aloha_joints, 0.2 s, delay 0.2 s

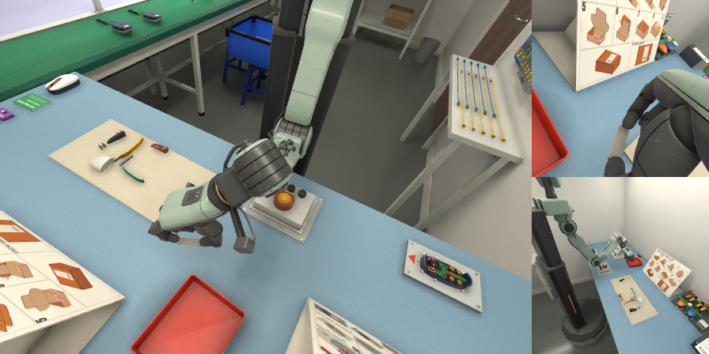R joints 17 19 108 -39 -110 56, 543 -263 124, 2 -2 -100, -3 -100 2, 24, tips 22 26 129, 22 86 131, 8 53 78, -13 51 69. Torso joints 631. Base. Camera 766 -151 621, -64 6 -76, -4 99 11
[0.298, 0.333, 1.893, -0.674, -1.915, 0.969, 0.21, 0.022, 0.026, 0.129, 0.022, 0.086, 0.131, 0.008, 0.053, 0.078, -0.013, 0.051, 0.069, 0.631, 0.000, 0.000, 0.000]

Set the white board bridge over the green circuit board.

[0.079, 0.324, 1.920, -0.682, -1.947, 0.983, 0.08, 0.022, 0.029, 0.128, 0.023, 0.081, 0.129, 0.008, 0.053, 0.078, -0.013, 0.050, 0.070, 0.631, 0.000, 0.000, 0.000]
